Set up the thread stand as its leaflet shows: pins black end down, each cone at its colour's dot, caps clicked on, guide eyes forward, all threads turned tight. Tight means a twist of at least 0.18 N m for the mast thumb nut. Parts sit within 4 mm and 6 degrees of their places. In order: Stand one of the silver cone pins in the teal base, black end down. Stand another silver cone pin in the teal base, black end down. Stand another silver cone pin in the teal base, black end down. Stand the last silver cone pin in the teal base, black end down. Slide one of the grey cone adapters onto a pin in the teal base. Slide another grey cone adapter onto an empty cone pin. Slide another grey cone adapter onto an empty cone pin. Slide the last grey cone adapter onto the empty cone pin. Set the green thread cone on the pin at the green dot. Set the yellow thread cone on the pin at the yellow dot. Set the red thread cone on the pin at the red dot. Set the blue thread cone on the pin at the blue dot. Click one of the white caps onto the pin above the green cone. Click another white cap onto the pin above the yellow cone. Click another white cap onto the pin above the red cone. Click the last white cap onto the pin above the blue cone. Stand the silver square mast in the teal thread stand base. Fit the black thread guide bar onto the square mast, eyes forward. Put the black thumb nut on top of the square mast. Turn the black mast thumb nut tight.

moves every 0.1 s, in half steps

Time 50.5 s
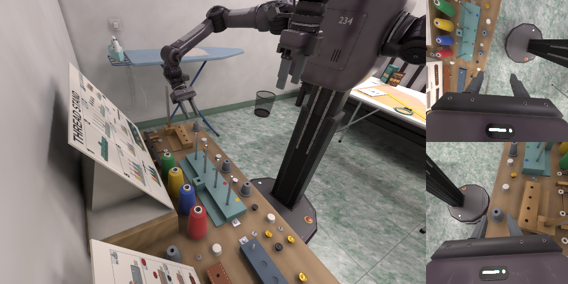C537 R484620458547574452428500430042e508527526 L553549383500600500576500565060e619464348

hold
hold
hold
hold
R510510494502500501500
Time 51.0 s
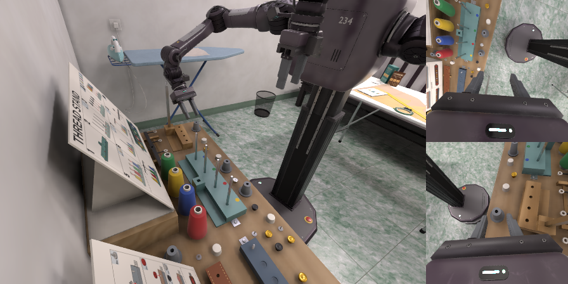C537 R484621459546574452428500431042e508527526 L553549383500600500576500565060e619464348

R520524487
R523528485
R519526485
R518524486
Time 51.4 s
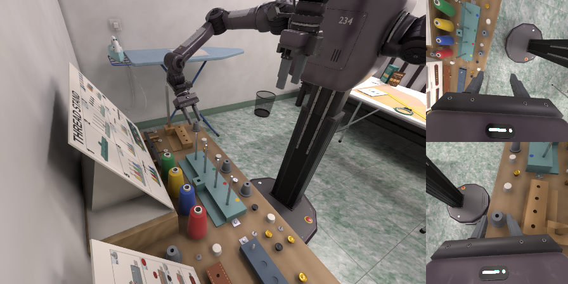C537 R488627455547575452428500430042e507529524 L553549383500600500576500565060e619464348

R515518487
R511508492
hold
hold
hold
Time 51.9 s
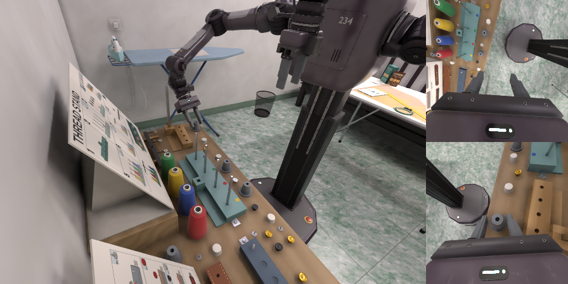C537 R490629454546575452428500430042e507530524 L553549383500600500576500565060e619464348

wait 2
R502498501500500500460
R502498501500500500460
R503498499500500500460
hold
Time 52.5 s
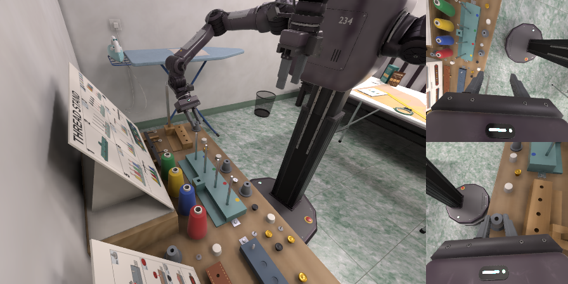C537 R489629454547574452428500430027e507531524 L553549383500600500576500565060e619464348

R503498499500500500472
hold
R503486499
R503466499500502500500
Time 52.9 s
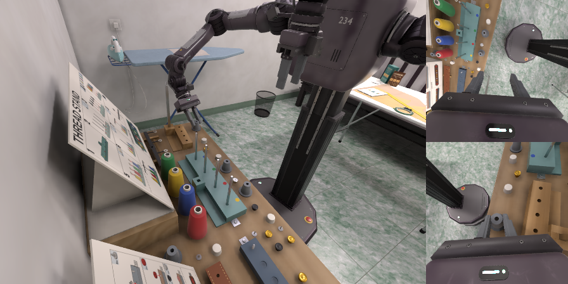C537 R489627454547574452428500431026e507530524 L553549383500600500576500565060e619464348

R503444488500506500500
R505426471500510500500
R507418450500514500500
R507418430500518500500
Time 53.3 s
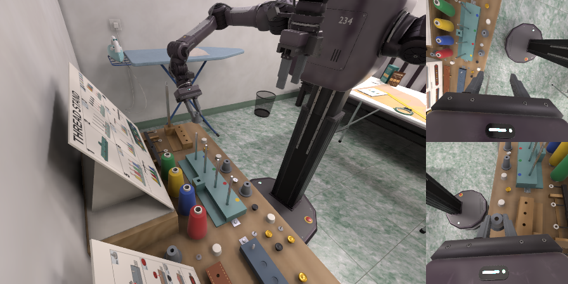C537 R490611446542575448422500437026e510525529 L553549383500600500576500565060e619464348

R506424419500520500500
R506430414500522500500
R507434412500524500500
R506436410499524502500e485498481
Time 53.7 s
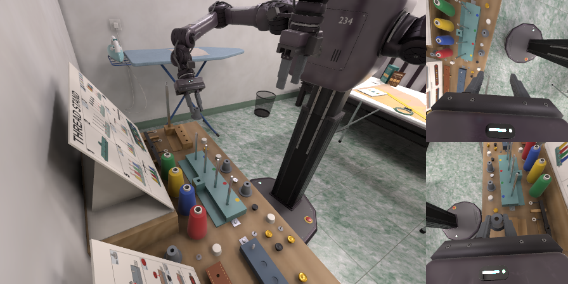C537 R491596427532575442412500452026e510523528 L553549383500600500576500565060e619464348

R507440408497524501500
R506442405498522499500
R508448406500520500500
R507456408500520500500
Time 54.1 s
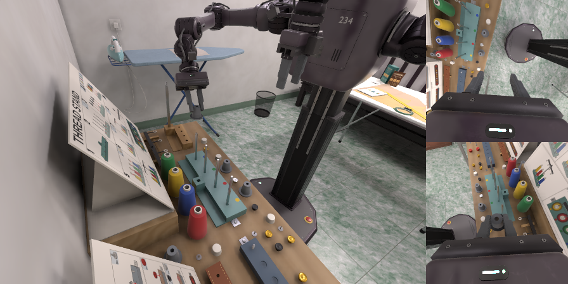C537 R491585406522575437406500467026e504525521 L553549383500600500576500565060e619464348

R509470418500516500500
R508488433500512500500
R505506453499510502500
R503520475499506502500
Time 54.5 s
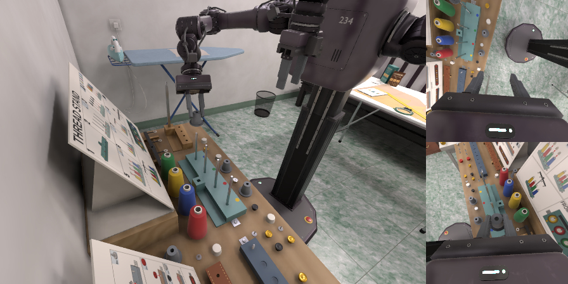C537 R492584393517575436403500475026e500529511 L553549383500600500576500565060e619464348

R504522493
R503510499500502500500
hold
hold
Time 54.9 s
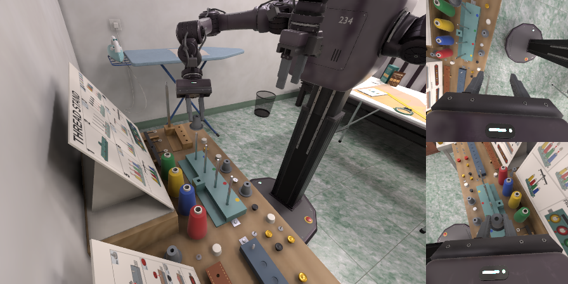C537 R492586392516575435403500476026e499530510 L553549383500600500576500565060e619464348

hold
hold
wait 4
R504500502
R504506502
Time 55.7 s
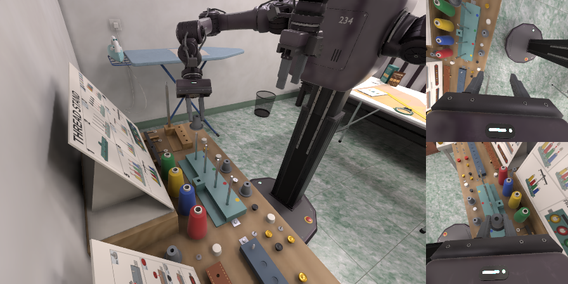C537 R492586392516575435403500476026e499530510 L553549383500600500576500565060e619464348

R504510502
R502510501
R502508501
R504508502
